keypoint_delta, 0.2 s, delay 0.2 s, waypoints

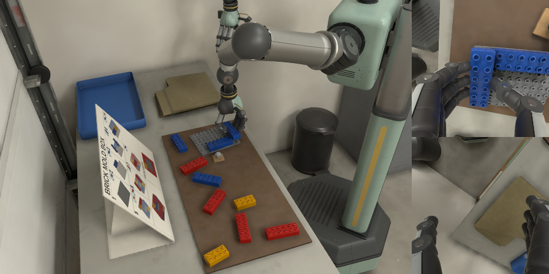R 69 705 1486, 0 100 0, -52 0 -85, 126, tips 0 -75 145, 23 74 147, 0 74 147, -23 74 147. L 47 882 1120, 4 100 0, -91 3 -42, 25, tips 0 22 144, 23 -21 147, 0 -21 147, -23 -21 147. Base. Camera 938, -4 64 77, 100 6 0

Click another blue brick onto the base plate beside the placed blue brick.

R500500500500500500500500500 L498514500515500507489501495t500467483i500519493m500519493r500519493 B500500499
